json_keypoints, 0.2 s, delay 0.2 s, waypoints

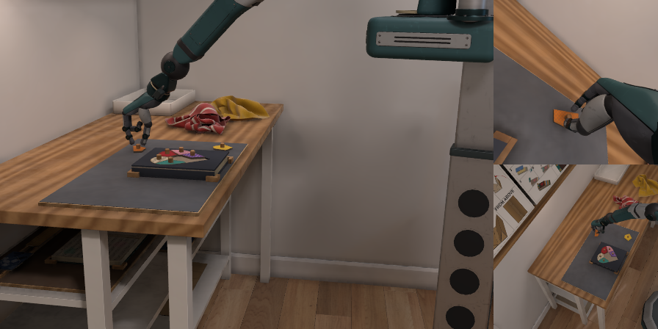R 783 102 838, 0 0 -100, 99 12 0, 9, tips 15 30 124, 15 64 126, 6 43 74. Camera -166 1413 1207, 41 -87 -26, -90 -43 1
{"arm": {"points": [782.8, 102.1, 958.3, 768.3, 99.8, 838.3, 796.8, 103.3, 838.3], "thumb": [15.1, 30.0, 124.2], "index": [15.3, 64.3, 125.7], "middle": [6.4, 43.1, 74.2]}}

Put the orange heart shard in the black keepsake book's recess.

{"arm": {"points": [782.5, 102.3, 950.8, 772.4, 100.4, 830.8, 792.3, 102.9, 830.8], "thumb": [15.1, 35.5, 124.2], "index": [16.4, 56.3, 125.3], "middle": [6.4, 43.2, 74.4]}}
